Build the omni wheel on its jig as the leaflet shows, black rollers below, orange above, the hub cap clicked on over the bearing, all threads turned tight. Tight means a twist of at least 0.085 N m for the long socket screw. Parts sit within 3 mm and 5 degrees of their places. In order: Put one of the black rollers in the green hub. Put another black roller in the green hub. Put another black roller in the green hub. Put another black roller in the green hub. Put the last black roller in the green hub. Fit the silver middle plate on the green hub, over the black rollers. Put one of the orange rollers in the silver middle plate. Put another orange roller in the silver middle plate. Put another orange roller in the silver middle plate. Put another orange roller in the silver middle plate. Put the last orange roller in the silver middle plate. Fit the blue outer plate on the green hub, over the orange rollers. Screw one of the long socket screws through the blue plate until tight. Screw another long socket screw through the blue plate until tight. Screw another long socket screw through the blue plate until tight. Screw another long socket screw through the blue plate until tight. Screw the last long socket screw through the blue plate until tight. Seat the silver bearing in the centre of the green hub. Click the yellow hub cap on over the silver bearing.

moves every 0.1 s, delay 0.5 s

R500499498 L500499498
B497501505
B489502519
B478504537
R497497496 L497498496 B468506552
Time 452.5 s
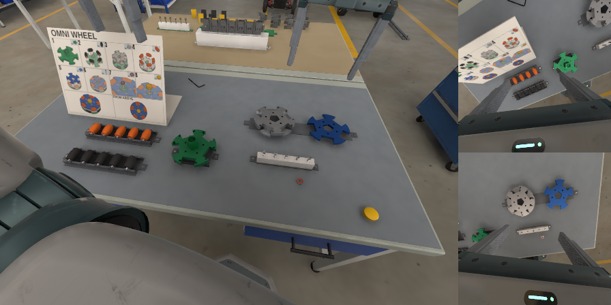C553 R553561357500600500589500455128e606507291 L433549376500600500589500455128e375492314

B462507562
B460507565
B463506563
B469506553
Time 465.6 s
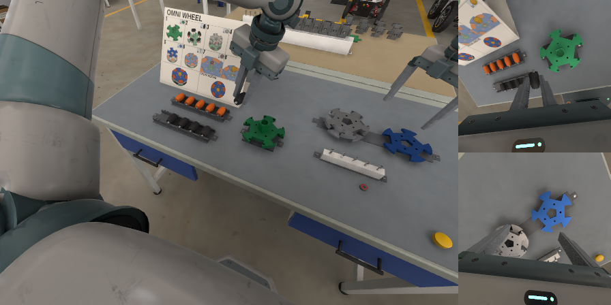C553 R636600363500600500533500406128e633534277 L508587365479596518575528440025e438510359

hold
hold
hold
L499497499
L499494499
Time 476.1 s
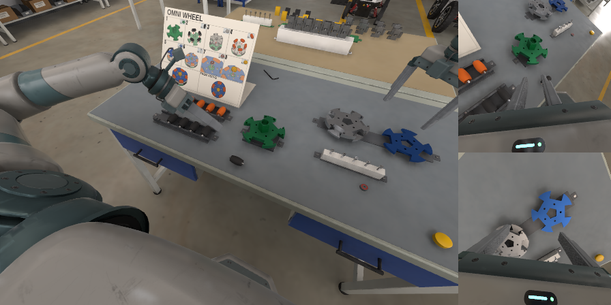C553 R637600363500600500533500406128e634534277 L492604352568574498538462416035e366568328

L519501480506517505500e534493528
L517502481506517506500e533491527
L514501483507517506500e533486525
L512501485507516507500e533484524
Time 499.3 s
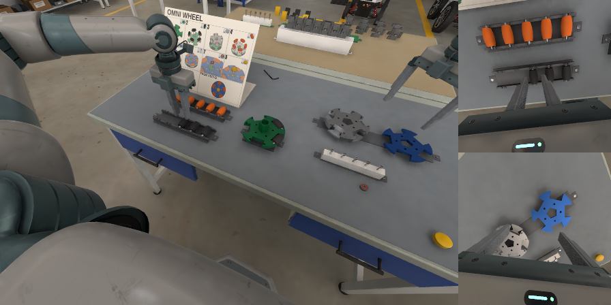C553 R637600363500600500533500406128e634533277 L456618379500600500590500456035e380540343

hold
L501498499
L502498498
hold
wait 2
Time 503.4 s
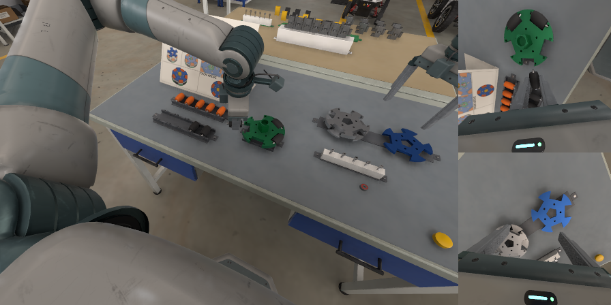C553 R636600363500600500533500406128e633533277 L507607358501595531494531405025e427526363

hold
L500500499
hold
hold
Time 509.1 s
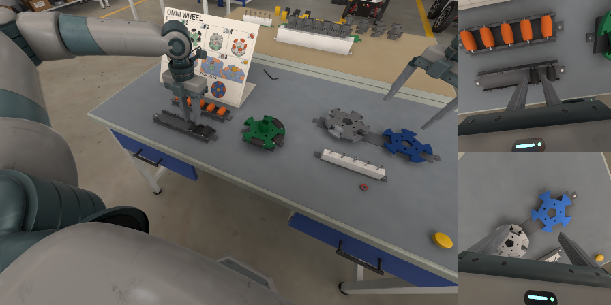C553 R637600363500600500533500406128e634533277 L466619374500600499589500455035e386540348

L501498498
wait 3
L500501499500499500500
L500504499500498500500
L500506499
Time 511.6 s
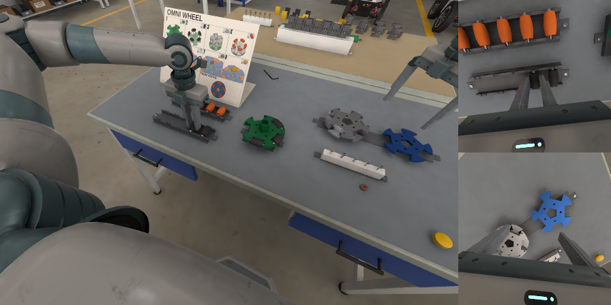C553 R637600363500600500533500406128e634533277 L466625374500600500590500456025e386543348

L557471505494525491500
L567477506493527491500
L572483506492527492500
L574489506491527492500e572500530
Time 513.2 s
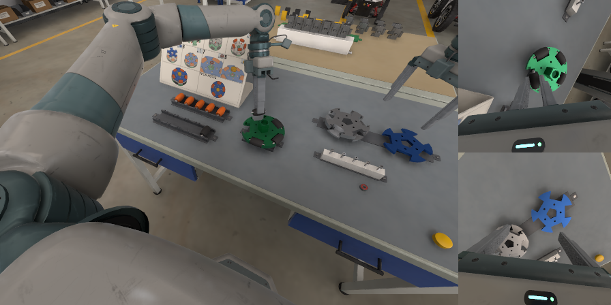C553 R636600363500600500533500406128e633533277 L526613380507592461517460410025e444544367

hold
hold
L499499500
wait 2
L499499499
hold
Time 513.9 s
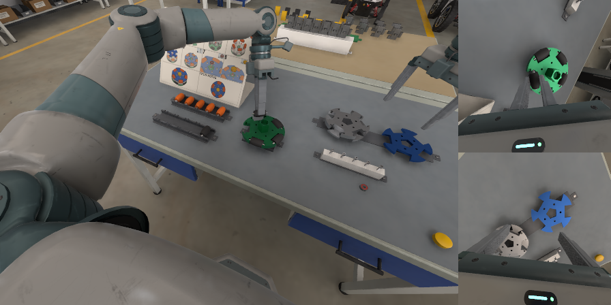C553 R636600363500600500533500406128e633533277 L526614380506591460515459410025e446546367

hold
L499500499
L500501499
L500502499
L500503499
L500506499
L499509499
L499510499
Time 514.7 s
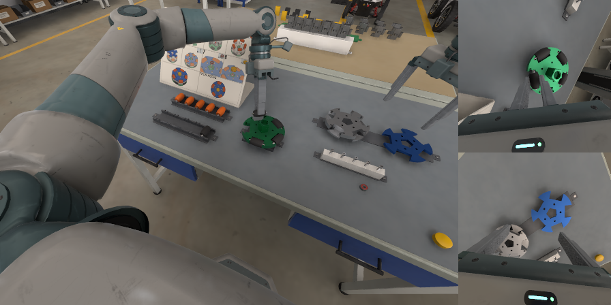C553 R636600363500600500533500406128e633533277 L526615380506591460515459410025e446546367

L499510499
L500508499
L500506499
hold
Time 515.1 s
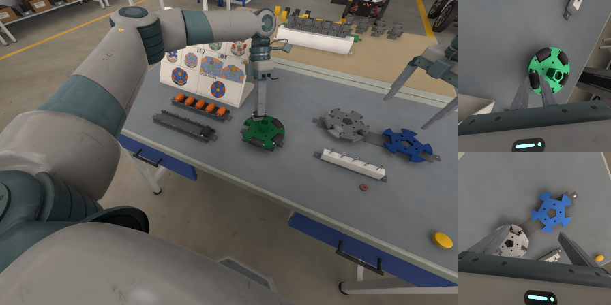C553 R636600363500600500533500406128e633533277 L526616380506591460515459410025e446547367

hold
hold
L499499499500500500510
hold
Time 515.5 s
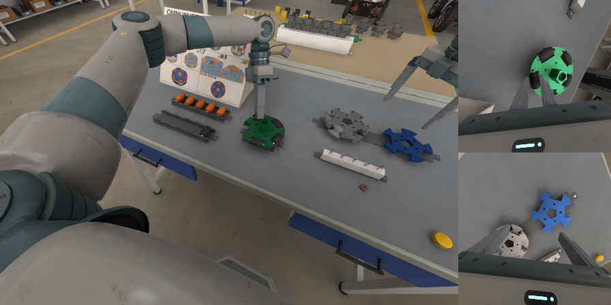C553 R636600363500600500533500406128e633533277 L526620380507591460515459410025e447549367

hold
hold
hold
L499497500
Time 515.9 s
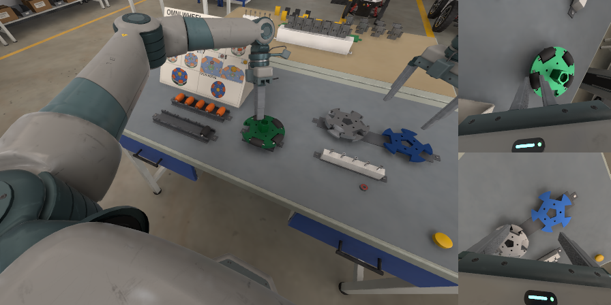C553 R636600363500600500533500406128e633533277 L526621380506591460515459410025e447549367

L499494501
L498488503501499500500
L495483504502496500500
L485479503505490501500e479484499
L472479499508483502500e457479496
L454482492511476503500e434476491
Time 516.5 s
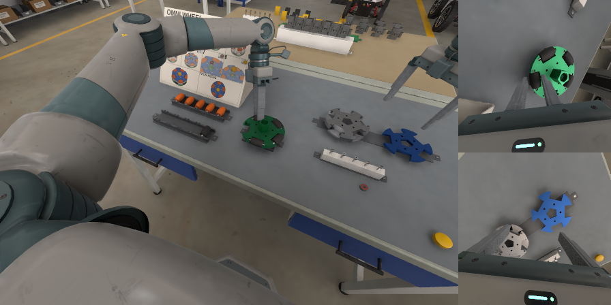C553 R636600363500600500533500406128e633533277 L526621380506591460515459410035e447549367

L441487485512470504500
L431493480512468506500
L428499477511467507500
L430506475510467509500
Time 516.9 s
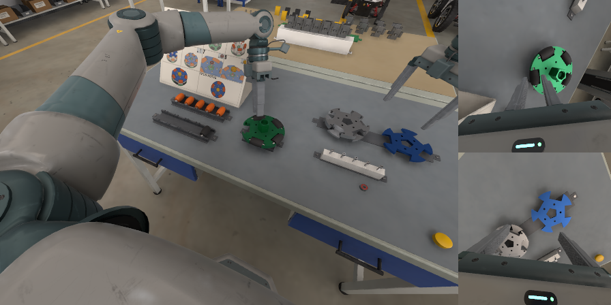C553 R636600363499600500533500406128e633533277 L524616382508592462519461410035e444546367

L435510476510467510500
L446514479508469511500
L458516484506473510500e479501489
L473514490504481508500e490500495
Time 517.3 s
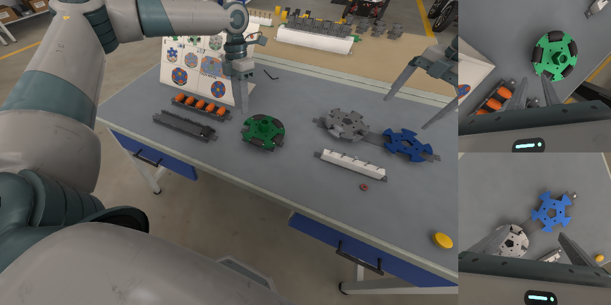C553 R636600363499600500533500406128e634533277 L507611378513597479549476416035e419538363

L485510494502488505500
L493505496501494503500
hold
hold
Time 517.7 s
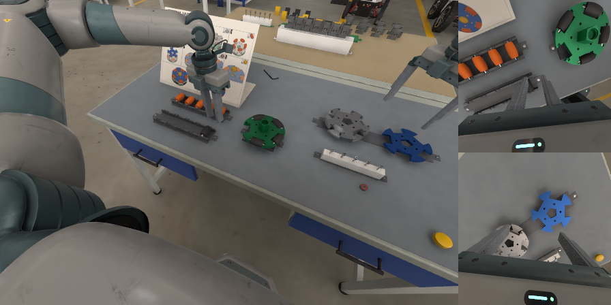C553 R637600363500600500533500406128e634533277 L485614371507600496579492439035e397537354

hold
hold
hold
hold
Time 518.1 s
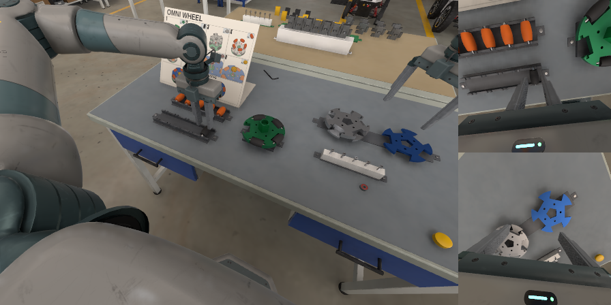C553 R636600363500600500533500406128e633533277 L477618368501600500589499455035e394538353

L501499499
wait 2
R496500500 L501502499
R491501503 L501504499500499500500
R479505509 L501506499
R468509515 L501507499
R456513521 L500510499
R449516524 L500513499
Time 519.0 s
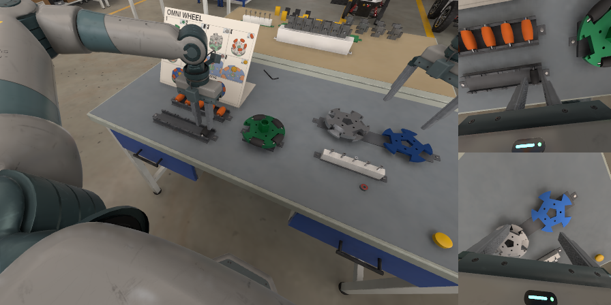C553 R636600363500600500533500406128e634533277 L477619368500600500589500455035e395538353

R448520525 L500513499
R452522523 L500510499
R461522518
R471519513 L500501499500499500465
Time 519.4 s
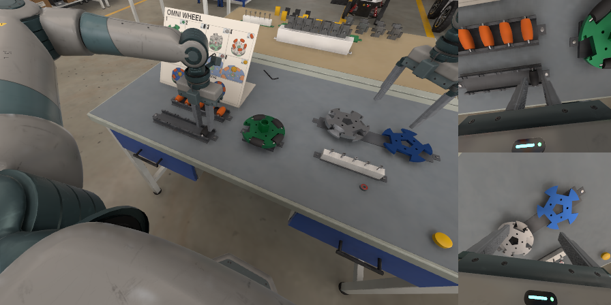C553 R629602367500600500533500406128e631534280 L478621368500600500590500456035e395539353

R482515507
R491510503
hold
hold
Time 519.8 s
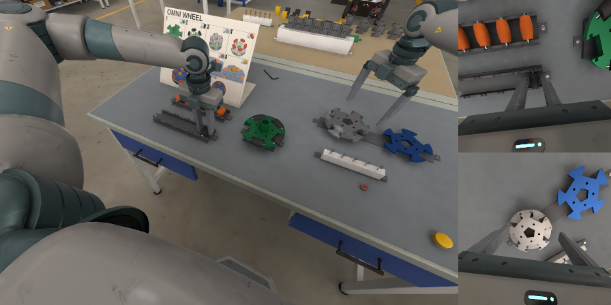C553 R612609375500600500533500406128e622538289 L478625368500600500590500456035e396541353

hold
hold
hold
hold
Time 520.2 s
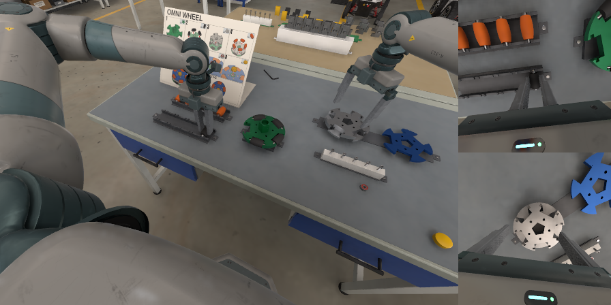C553 R606614378500600500533500406128e617541293 L478626368500600500590500457025e396541354

L501496498
L501493498
L502486499500500499500
L505480499499498497500
L515472499498495494500
L528468498496492490500e504489501
L545469497495490487500
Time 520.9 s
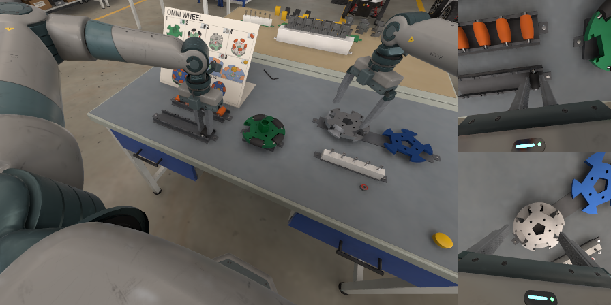C553 R606615378500600500533500406128e617541293 L478626368500600500590500457025e396541354

L558473497494489485500
L566482497494488483500
L565491497495488483500
L555501497496488483500e517510509
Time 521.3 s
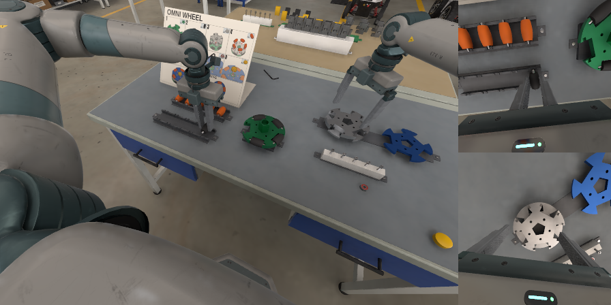C553 R606615378500600500533500406128e617541293 L479620368503600499591497459025e395539353

L542509497497490485500
L526511498498492488500
L514511498499495492500
hold
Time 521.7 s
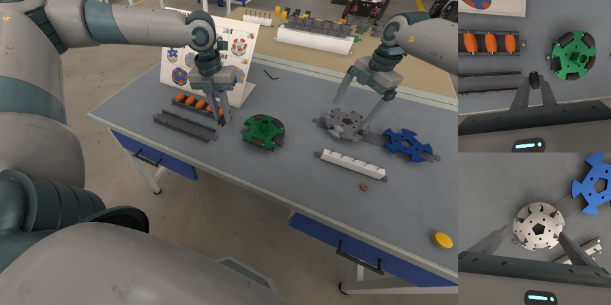C553 R606615378500600500533500406128e617541293 L497611368519598494594480471025e400537356

hold
hold
hold
L499500499
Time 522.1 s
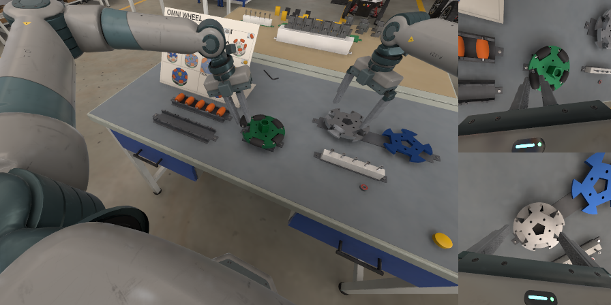C553 R606615378500600500533500406128e617542293 L513613367537593493591463484025e404540358

L499501499
L499503499
L500503499501500500500
L500506499
L500508499
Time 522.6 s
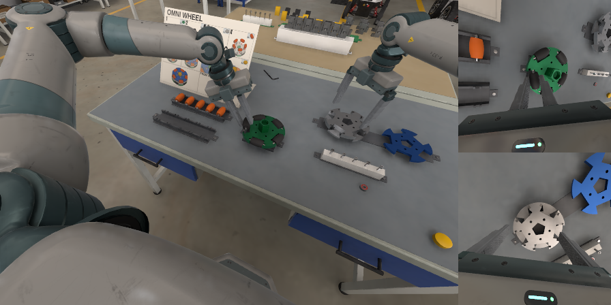C553 R606615378500600500533500406128e617542293 L514615367540591494590459486025e404542358

L500510499
L500510499
L501508499
L501506499
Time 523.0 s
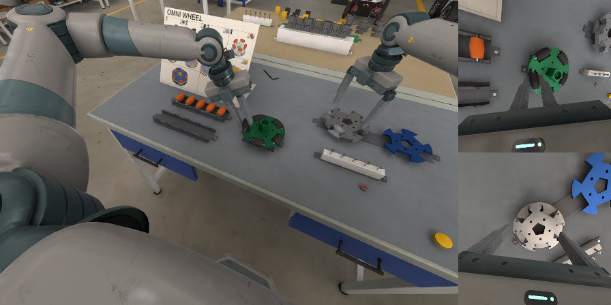C553 R606615378500600500533500406128e617542293 L514616367540591494590459486025e403543358

hold
hold
hold
R501502499 L500499498500500500510
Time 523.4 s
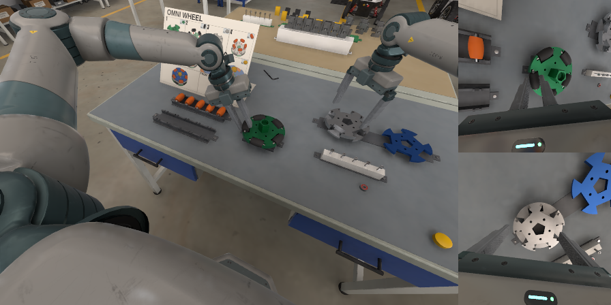C553 R606615378500600500533500406128e617542293 L514619367540591494590459486025e404544358

R501504500
R501506500
R500506500
R500508499 L499497499
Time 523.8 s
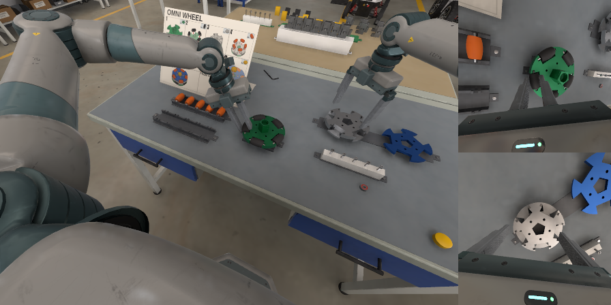C553 R606615378500600500533500406128e617542293 L514621367540591494590459486025e404545358

R500511499 L498494499
R500514498 L496489500
R500515498 L493484501500500501500
R500513498 L486480505501502503500
